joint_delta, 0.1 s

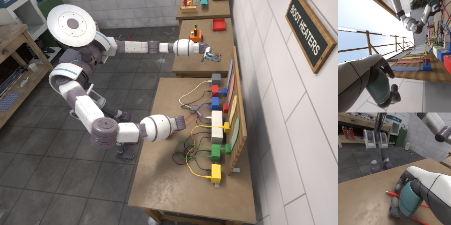R joints 121 45 -124 90 -46 75 85, 600 -258 4, -22 -16 -96, -60 80 0, 11, tips 24 36 134, 26 80 135, 9 55 93. L joints 84 37 -45 53 -16 62 24, 979 256 253, 81 -58 -7, 44 69 -57, 11, tips 24 -36 133, 26 -80 135, 9 -54 93. Torso joints 444. Base. Camera 874 -929 1127, -18 60 -78, 98 14 -11

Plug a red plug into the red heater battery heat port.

R493499500497497495497500t500500500i500500500m500500500 L500500500499500500500501t500500500i499500500m500500500 B500500500
